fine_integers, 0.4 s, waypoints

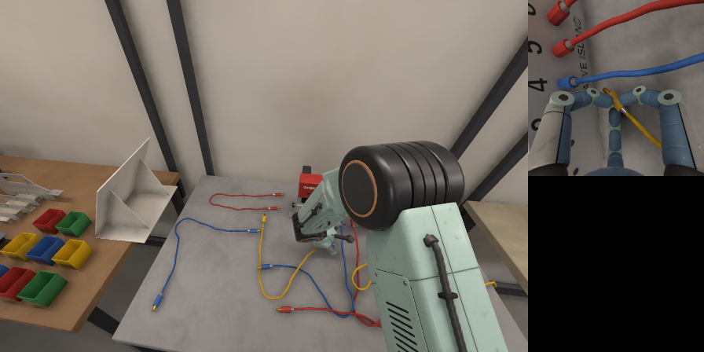R 530 47 879, 44 -44 -78, -55 55 -62, 13, tips 0 -13 130, 14 6 132, -14 6 132. Base. Camera 54 222 1565, 75 11 -66, 14 -99 0
52956,4716,87937,-10540,25352,-8871,1331,0,-1328,13022,1376,570,13179,-1446,636,13166,0,0,0

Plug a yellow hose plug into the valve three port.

53007,4756,89249,-10551,25342,-8887,0,0,-1260,13010,621,517,12730,-689,472,12715,18,4,0
